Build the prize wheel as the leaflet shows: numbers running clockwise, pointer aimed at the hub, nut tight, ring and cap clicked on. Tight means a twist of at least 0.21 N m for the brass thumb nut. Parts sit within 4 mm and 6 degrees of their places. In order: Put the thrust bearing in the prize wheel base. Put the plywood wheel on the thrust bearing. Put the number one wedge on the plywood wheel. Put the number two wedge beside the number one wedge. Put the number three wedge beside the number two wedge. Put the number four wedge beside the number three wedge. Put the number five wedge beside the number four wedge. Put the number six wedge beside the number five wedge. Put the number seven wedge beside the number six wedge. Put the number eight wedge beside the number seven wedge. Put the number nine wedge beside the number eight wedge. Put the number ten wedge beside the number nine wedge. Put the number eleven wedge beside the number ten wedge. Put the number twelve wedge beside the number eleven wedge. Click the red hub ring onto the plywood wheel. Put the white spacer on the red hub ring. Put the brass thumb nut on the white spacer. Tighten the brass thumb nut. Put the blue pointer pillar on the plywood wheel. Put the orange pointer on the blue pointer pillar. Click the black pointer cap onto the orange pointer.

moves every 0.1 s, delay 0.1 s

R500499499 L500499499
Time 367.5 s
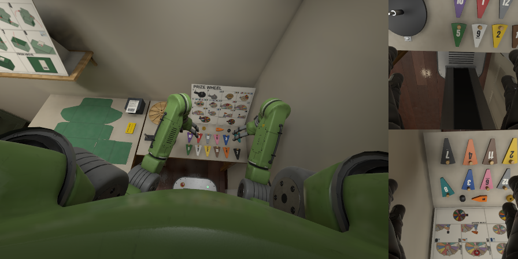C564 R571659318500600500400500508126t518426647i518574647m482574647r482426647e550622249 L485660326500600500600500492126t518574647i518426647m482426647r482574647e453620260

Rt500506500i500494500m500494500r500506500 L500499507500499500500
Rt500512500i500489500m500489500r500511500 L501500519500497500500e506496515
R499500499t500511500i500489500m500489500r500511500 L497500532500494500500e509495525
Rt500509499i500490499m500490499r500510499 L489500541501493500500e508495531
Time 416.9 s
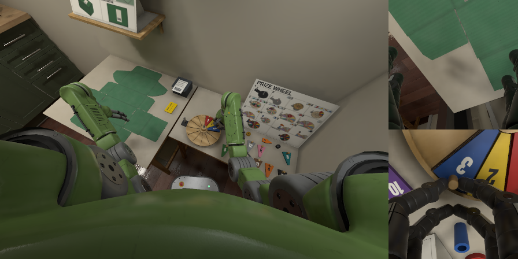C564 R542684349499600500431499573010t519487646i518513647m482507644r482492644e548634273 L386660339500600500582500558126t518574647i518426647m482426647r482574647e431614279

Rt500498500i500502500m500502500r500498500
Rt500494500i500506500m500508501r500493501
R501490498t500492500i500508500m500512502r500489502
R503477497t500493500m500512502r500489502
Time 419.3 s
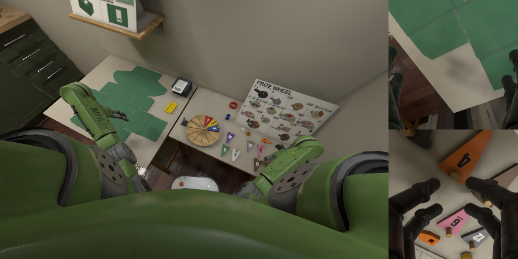C564 R610683292499600500404500472029t519478646i518522647m482522646r482478647e549632246 L385660339500600500582500558126t518574647i518426647m482426647r482574647e431614279

Rt500501500i500498500r500501500
R500506499t500505500i500495500m500496500r500505500
R499513498i500495500
R498517498t500505500i500495500m500496500r500505500
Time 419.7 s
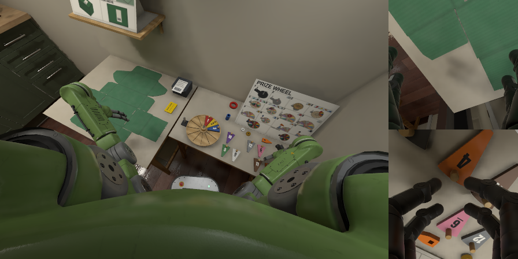C564 R610685292500600500404500472023t519481646i518520647m482520646r482480647e549632246 L385660339500600500582500558126t518574647i518426647m482426647r482574647e431614279

R499515499t500505500i500495500m500496500r500505500
R500509499t500505500i500495500m500496500r500505500
R500504499t500505500i500494500m500496500r500505500
Rt500504500i500495500m500496500r500505500
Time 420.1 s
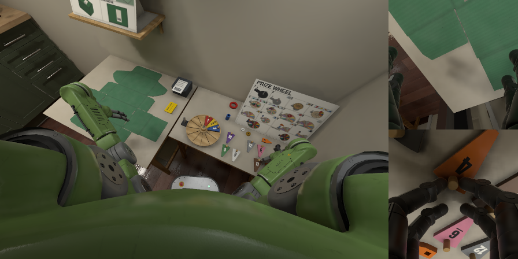C564 R609690291500600500404500472010t519487647i518513647m482515646r482487647e548633245 L385660339500600500582500558126t518574647i518426647m482426647r482574647e431614279

Rt500499500i500499499m500496500
Rt500499500i500500499m500496500
Rt500505498i500492497m500496498r500505498
Rt500510496i500486495m500491496r500510495
Rt500513495i500481492m500487494r500515493
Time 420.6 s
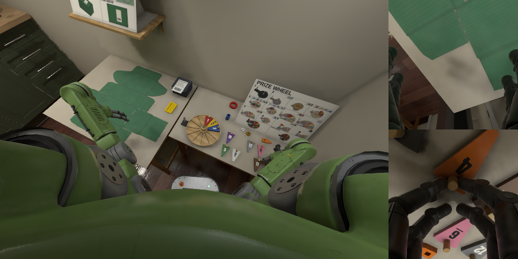C564 R609690292500600500404500472009t519487647i518513647m482510646r482491646e548633245 L385660339500600500582500558126t518574647i518426647m482426647r482574647e431614279

hold
Rr500510495
R500499499
R499491500500502500500
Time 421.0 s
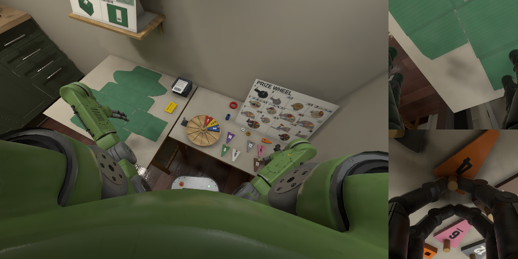C564 R609690291500600500404500472006t519489647i518511646m482507644r482496644e548633245 L385660339500600500582500558126t518574647i518426647m482426647r482574647e431614279

R498479502500506499500
R489472510500514499500
R477471519501523500500
R467478527502528500500
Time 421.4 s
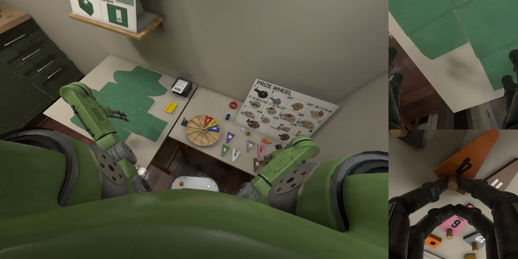C564 R606682294501600500401501485006t519489647i518511646m482507644r482496644e548632245 L385660339500600500582500558126t518574647i518426647m482426647r482574647e431614279

R461488530502529500500
R459495531501529500500
R458498531501529500500
R457499530501529499500
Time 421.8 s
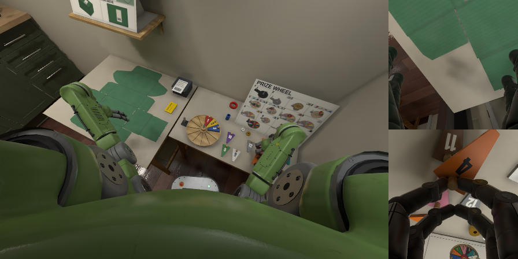C564 R591677307503600501404503527006t519489647i518511646m482507644r482496644e548633244 L386660339500600500582500558126t518574647i518426647m482426647r482574647e431614279

R455499529502529499500
R454498528502530500500
R454498527501530500500
R454498525501529500500
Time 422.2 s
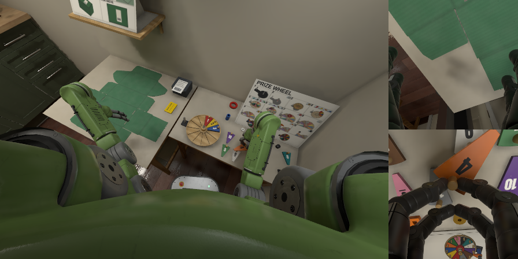C564 R574676318506600501420504559006t519489647i518511646m482507644r482496644e549635246 L385660339500600500582500558126t518574647i518426647m482426647r482574647e431614279

R453499524501529499500
R453500522500529499500
R453500521500529500500
R461503517501523500500
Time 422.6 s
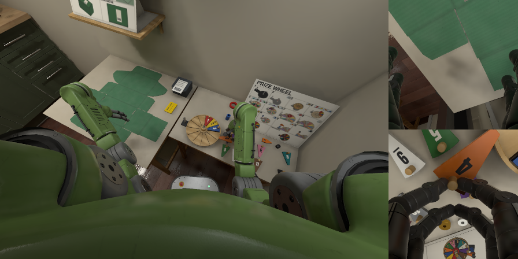C564 R555676328509600498451506587006t519489647i518511646m482507644r482496644e549636255 L386660339500600500582500558126t518574647i518426647m482426647r482574647e431614279

R472507512500516500500
R484507505500509501500
R494503501
hold
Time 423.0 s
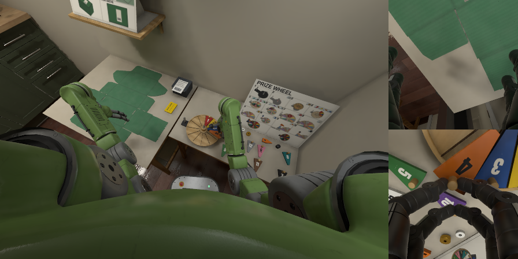C564 R543679333509600496475506597006t519489647i518511646m482507644r482496644e547636262 L386660339500600500582500558126t518574647i518426647m482426647r482574647e432614279

hold
hold
R500502500500499500500
R500505501500497500500
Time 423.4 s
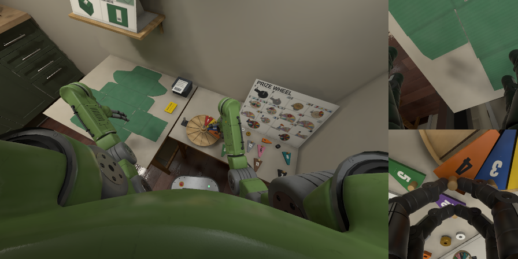C564 R543679333508600496475506597006t519489647i518511646m482507644r482496644e547636262 L386660339500600500582500558126t518574647i518426647m482426647r482574647e431614279

R499506501
R498505501
R496504501501500501500
R495503502501500502500
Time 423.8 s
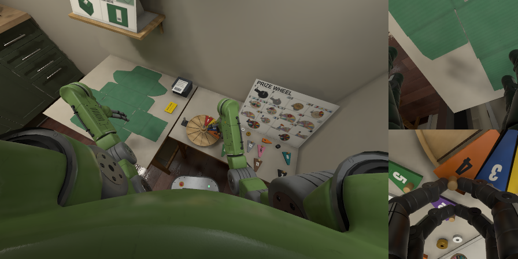C564 R542681334508600496472506596006t519489647i518511646m482507644r482496644e547637262 L386660339500600500582500558126t518574647i518426647m482426647r482574647e431614279

R496502501502500503500
R499503500502500504500
R502505499503500505500
R503505498503500506500
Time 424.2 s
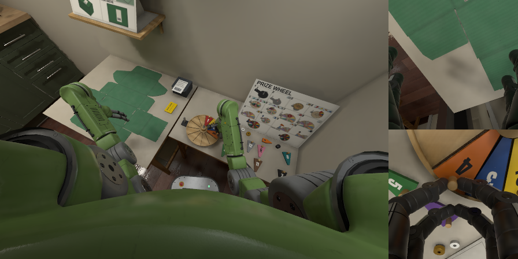C564 R540683335504600499472502596006t519488647i518511646m482507644r482496644e548638261 L386660339500600500582500558126t518574647i518426647m482426647r482574647e431614279

R502503498
R501501499501500502500
hold
hold
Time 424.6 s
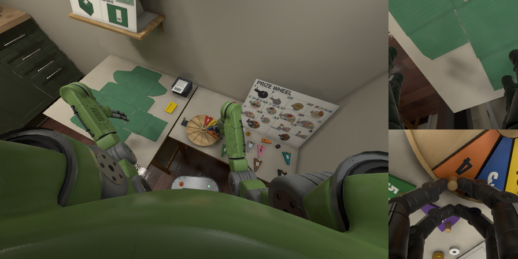C564 R540684335499600501472499596006t519488647i518511646m482507644r482496644e548639259 L386660339500600500582500558126t518574647i518426647m482426647r482574647e431614279

Rt500509496i500487495m500493497r500507497
Rt500503499i500495499m500498499r500503499
R501500499t500499500i500501500m500501500r500499500
Rt500499500m500501500r500499500
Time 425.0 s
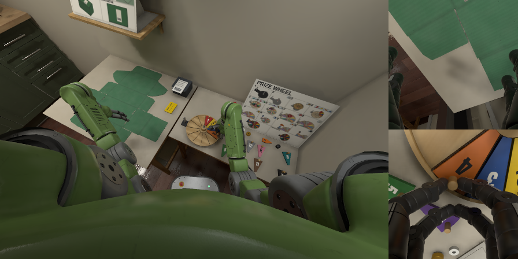C564 R541684335499600501472499596008t519488647i518512647m482508644r482495644e548639259 L386660339500600500582500558126t518574647i518426647m482426647r482574647e431614279

Rt500498500i500501499m500501500r500498500
Rt500498500i500502500m500502500r500498500
Rt500494499i500506499m500506500r500492500
R500494499500498500500t500492500i500509500m500511501r500487501
R500485498500494500500m500510502r500487502
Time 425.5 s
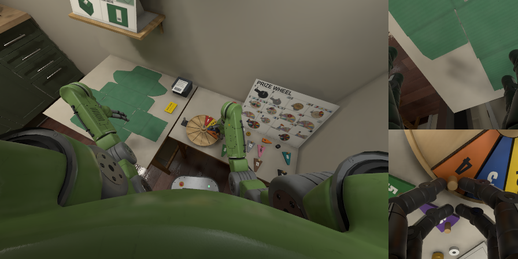C564 R541684335499600501472499596018t519482646i518516646m482512645r482489644e548639259 L386660339500600500582500558126t518574647i518426647m482426647r482574647e431614279

R502481496500483500500m500508501
R505484492500469500500t500499500m500504501r500495501
R508491487499460499500
R510498484499457499500
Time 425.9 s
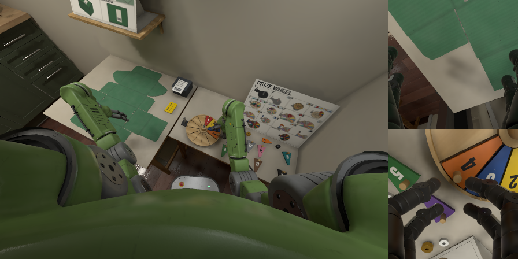C564 R542677333499600501444498583028t518478647i518522647m482521646r482479646e548637258 L386660339500600500582500558126t518574647i518426647m482426647r482574647e431614279

R510502483500456500500
R510504484500456500500m500501500
R510506484500456499500
R510507484500456499500
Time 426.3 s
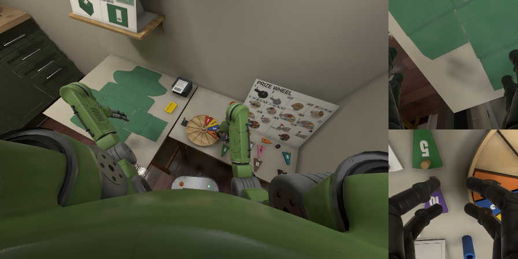C564 R546678326499600500406499534028t518478647i518522647m482522646r482478646e549636251 L386660339500600500582500558126t518574647i518426647m482426647r482574647e431614279

R509509486500461499500
R507512488500468500500
R504511492500479500500
hold
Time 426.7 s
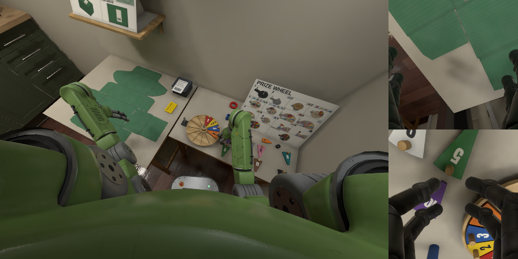C564 R549683321500600500402500482028t518478647i518522647m482523646r482478646e549636246 L386660339500600500582500558126t518574647i518426647m482426647r482574647e431614279

hold
R501500499500500500500
hold
Rt500501500i500499500
R501504499t500506500i500495500m500495500r500504500
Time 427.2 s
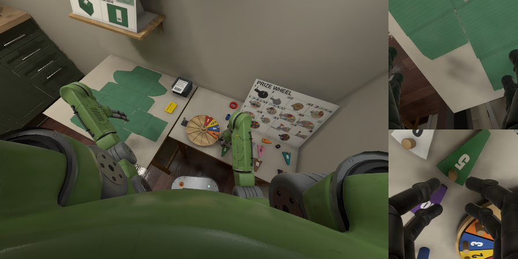C564 R549683321500600500402500478028t518478647i518522647m482523646r482478646e549636245 L386660339500600500582500558126t518574647i518426647m482426647r482574647e431614279

R501512499
R500517499t500506500i500495500r500505500
R500515499t500506500i500495500m500495500r500505500
R500510499t500505500i500495500r500504500
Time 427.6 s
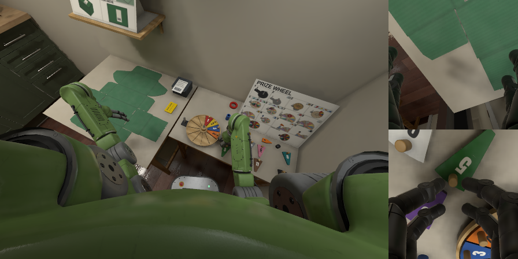C564 R549689321500600500402500478015t519486647i518516647m482517646r482483646e549637245 L386660339500600500582500558126t518574647i518426647m482426647r482574647e431614279

Rt500505500i500495500m500495500r500505500
Ri500495500m500495500r500505500
Rt500501500i500500499m500495500r500505500
Rt500504498i500495498m500497499r500503499
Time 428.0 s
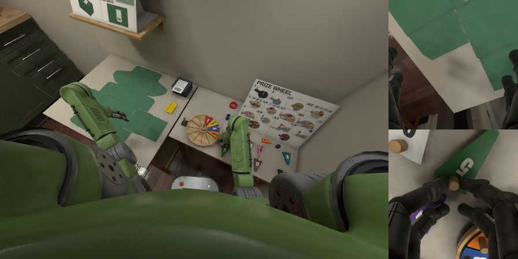C564 R549690321500600500402500478009t519489647i518514647m482512647r482488646e549637244 L386660339500600500582500558126t518574647i518426647m482426647r482574647e431614279

Rt500509496i500488495m500492496r500508496
Rt500512495i500483493m500488494r500512494
Rt500511495i500483493
Rt500511495i500483493m500492496r500508496
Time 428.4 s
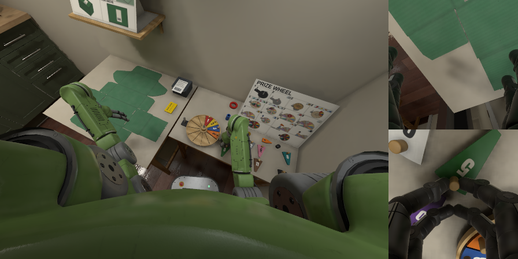C564 R549690321500600500402500478007t519490647i518513647m482506644r482494644e549637244 L386660339500600500582500558126t518574647i518426647m482426647r482574647e431614279

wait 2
R500495500500504500500
R499487500501509500500
R497482499501519499500
R493482499501531499500
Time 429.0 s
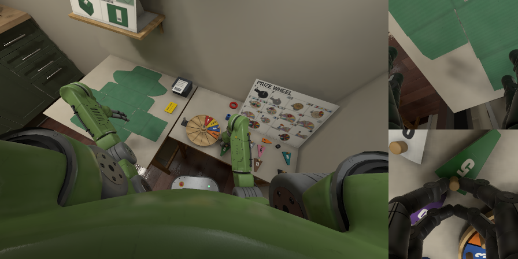C564 R549688321500600500401500484007t519490647i518513647m482506644r482494644e549637245 L386660339500600500582500558126t518574647i518426647m482426647r482574647e431614279

R490484499500539499500
R489485500500541499500
R489485500500541498500
R489486500500542498500
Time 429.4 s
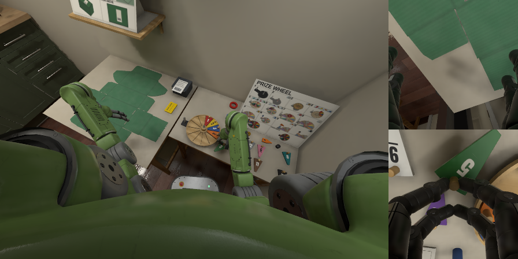C564 R544680321503600501409502541007t519490647i518513647m482506644r482494644e549637247 L386660339500600500582500558126t518574647i518426647m482426647r482574647e431614279

R488486499500542499500
R488486500500541499500
R488487500499541499500
R487489500499541499500
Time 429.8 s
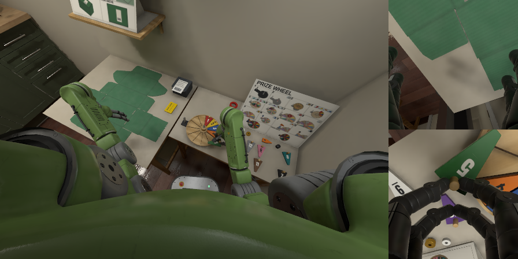C564 R539675321505600498448504585007t519490647i518513647m482506644r482494644e548636251 L386660339500600500582500558126t518574647i518426647m482426647r482574647e431614279

R487496499499541499500
R490506499499541499500
R494513499499537500500
R498516500499530500500
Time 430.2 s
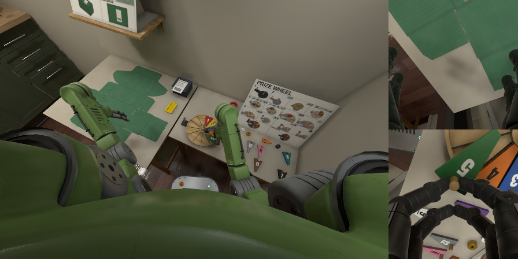C564 R534675321505600494504506600007t519490647i518513647m482506644r482494644e548636253 L386660339500600500582500558126t518574647i518426647m482426647r482574647e431614279

R501512499499520500500
R501505499
Re501485494
hold
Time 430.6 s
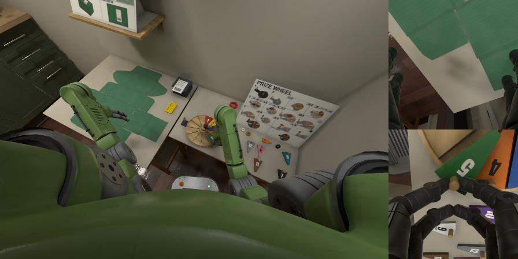C564 R534679321503600492528507596007t519490647i518513647m482506644r482494644e548638254 L386660339500600500582500558126t518574647i518426647m482426647r482574647e431614279

R501500499
R501501499501499501500
R501503499501497501500
R500505499500496501500
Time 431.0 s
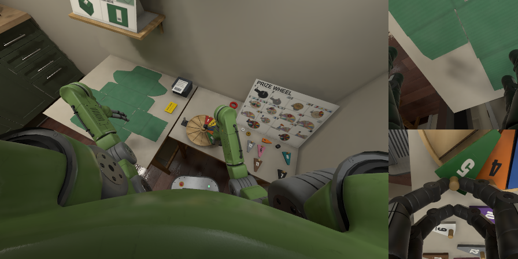C564 R534679321502600492526507596007t519490647i518513647m482506644r482494644e548639253 L386660339500600500582500558126t518574647i518426647m482426647r482574647e431614279

R499506501
R498505502
R497503504501500500500
R497502504503500501500
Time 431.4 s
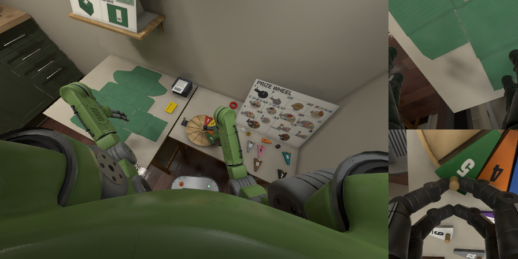C564 R533682322502600492523507597007t519490647i518513647m482506644r482494644e547639254 L386660339500600500582500558126t518574647i518426647m482426647r482574647e431614279

R499503502504500502500
R501504499505500503500
R502505497505500504500
R502504497505501504500
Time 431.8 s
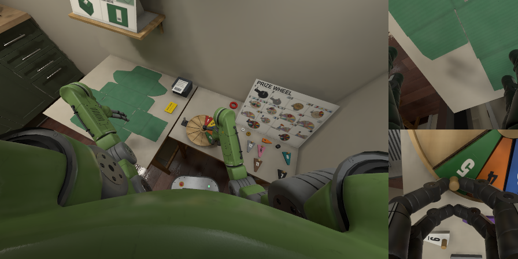C564 R533683323499600498523502597007t519490647i518513647m482506644r482494644e548641250 L386660339500600500582500558126t518574647i518426647m482426647r482574647e431614279

hold
hold
hold
R500500499t500506497i500490496m500496498r500504498
Rt500501500i500498500m500499500r500501500
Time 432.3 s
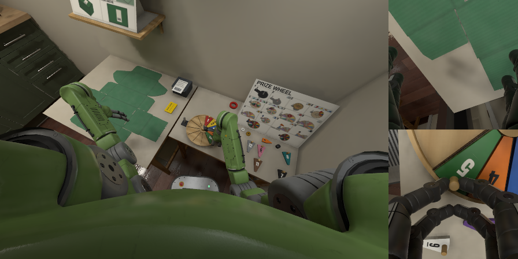C564 R533684323496600501524500597007t519490647i518513647m482506644r482494644e549641249 L386660339500600500582500558126t518574647i518426647m482426647r482574647e431614279

Rt500499500i500501500m500501500r500499500
R501500499t500499500i500502500m500501500r500499500
Rt500498500m500502500r500498500
Rt500498500i500502500m500503500r500497500
Rt500492500i500507500m500509501r500491501
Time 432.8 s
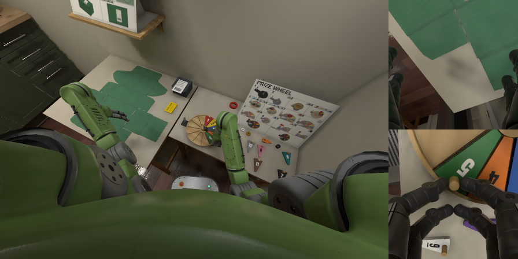C564 R533684323497600501524500597011t519488647i518515647m482508644r482492644e549641249 L386660339500600500582500558126t518574647i518426647m482426647r482574647e431614279

R502493499t500491500i500508500m500511502r500488502
R505481499500502500500i500505500m500510502r500490502
R519477500500506500500m500507502r500493502
R538483501499510499500m500504501r500496501
